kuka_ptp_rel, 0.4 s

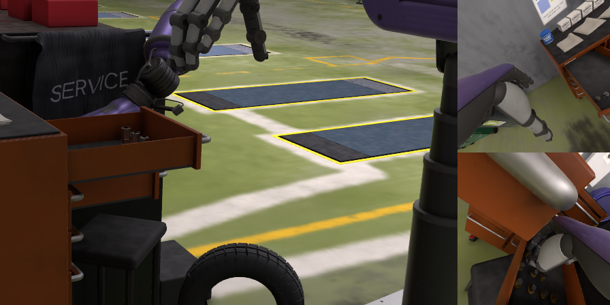R joints 22 81 -59 111 1 -36 90, 625 -664 31, 16 -4 -99, 97 -16 16, 9, tips 26 64 217, 42 103 219, 11 95 217, -18 75 98, -39 73 89. L joints 100 5 -84 106 59 -101 96, 651 -124 463, 0 0 -100, -100 0 0, 168, tips 26 18 216, 37 -182 218, 7 -183 219, -22 -184 213, -49 -181 180. Torso joints 377. Camera 1556 997 693, -62 -74 -28, -78 63 5

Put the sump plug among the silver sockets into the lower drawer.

R: PTP_REL {A1 1.90, A2 4.95, A3 1.31, A4 5.17, A5 6.15, A6 -1.22, A7 -2.85}
R: GRIP(34.7)
R: SET_thumb({thumb_x -0.2, thumb_y -10.7, thumb_z 0.0})
R: SET_index({index_x -1.1, index_y 7.6, index_z -0.1})
R: SET_middle({middle_x 0.0, middle_y 16.3, middle_z 1.7})
R: SET_ring({ring_x 0.7, ring_y -4.7, ring_z 8.9})
R: SET_little({little_x 0.0, little_y -3.7, little_z 11.2})
